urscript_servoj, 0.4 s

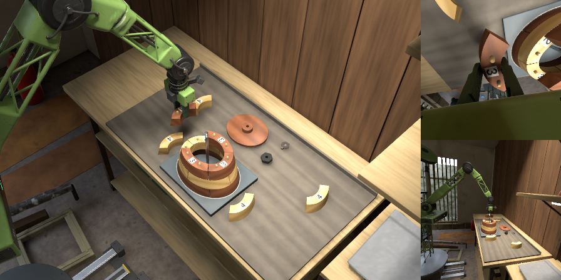R joints -8 40 105 0 34 -8, 836 107 150, 1 0 -100, 26 -97 0, 36. Torso joints 706. Base. Camera 430 -975 1372, 28 58 -77, 89 -45 -2
servoj([-0.1355, 0.7022, 1.8319, 0.0072, 0.6011, -0.1319])
rq_move(166)
set_torso([0.706])
set_base([0.000, 0.000, 0.0000])

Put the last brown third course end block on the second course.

servoj([-0.0136, 0.6717, 1.8849, 0.0003, 0.5836, -0.2484])
rq_move(205)
